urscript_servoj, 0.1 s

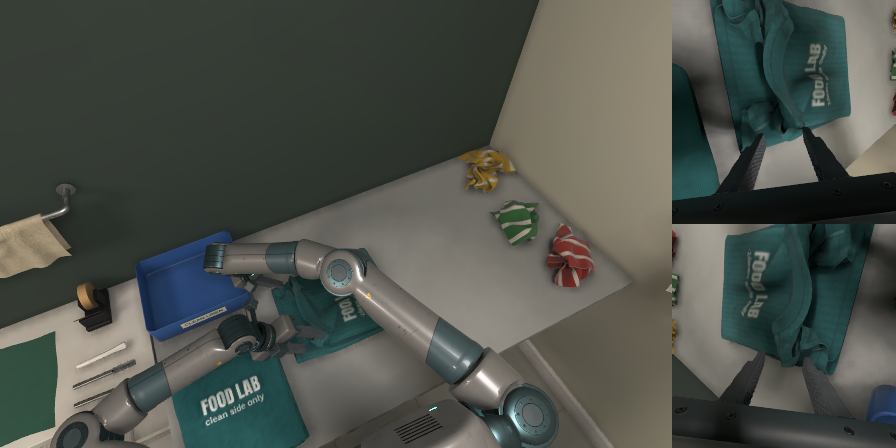R joints 102 -19 -123 43 -76 105 -125, 679 26 67, -1 -60 -80, 1 80 -60, 60. L joints 84 46 -84 129 -87 58 -99, 467 43 68, -1 -60 -80, -1 -80 60, 60. Torso joints 590. Base. Camera 50 120 1119, 56 -23 -79, -43 -90 -4
servoj([1.7753, -0.3308, -2.1400, 0.7568, -1.3204, 1.8319, -2.1827]) # right
rq_move(135) # right
servoj([1.4678, 0.7993, -1.4640, 2.2536, -1.5161, 1.0110, -1.7251]) # left
rq_move(136) # left
set_torso([0.590])
set_base([0.000, 0.000, 0.0000])

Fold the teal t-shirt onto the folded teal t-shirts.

servoj([1.8115, -0.2949, -2.0670, 0.7880, -1.2802, 1.7823, -2.1697]) # right
servoj([1.5565, 0.7803, -1.4712, 2.2462, -1.4619, 1.1423, -1.6940]) # left
set_base([0.000, 0.000, 0.0005])
